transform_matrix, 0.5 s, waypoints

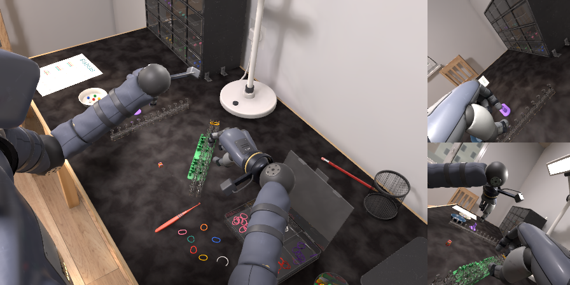R 554 210 101, -6 63 -77, 10 78 62, 13, tips 15 27 124, 15 67 125, 6 44 74, -10 40 66, -21 39 59. L 515 473 104, 8 22 -97, -21 -95 -23, 11, tips 15 -29 124, 15 -65 125, 6 -44 74, -10 -40 66, -21 -39 60. Camera 108 -390 850, 43 58 -69, 83 -55 5
right matrix: -0.993 0.103 -0.058 0.554 0.044 0.776 0.630 0.210 0.110 0.623 -0.775 0.101; gripper: 0.013; thumb: 0.015 0.027 0.124; index: 0.015 0.067 0.125; middle: 0.006 0.044 0.074; ring: -0.010 0.040 0.066; little: -0.021 0.039 0.059
left matrix: 0.975 -0.208 0.078 0.515 -0.220 -0.951 0.215 0.473 0.030 -0.227 -0.973 0.104; gripper: 0.011; thumb: 0.015 -0.029 0.124; index: 0.015 -0.065 0.125; middle: 0.006 -0.044 0.074; ring: -0.010 -0.040 0.066; little: -0.021 -0.039 0.060

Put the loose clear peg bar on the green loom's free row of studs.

right matrix: -0.999 -0.055 -0.004 0.549 -0.046 0.807 0.589 0.233 -0.029 0.589 -0.808 0.052; gripper: 0.014; thumb: 0.015 0.026 0.125; index: 0.015 0.067 0.126; middle: 0.006 0.043 0.074; ring: -0.010 0.040 0.067
left matrix: 0.998 0.068 -0.019 0.508 0.070 -0.967 0.245 0.483 -0.001 -0.246 -0.969 0.067; thumb: 0.015 -0.028 0.124; index: 0.015 -0.066 0.125; middle: 0.006 -0.043 0.074; ring: -0.010 -0.041 0.065
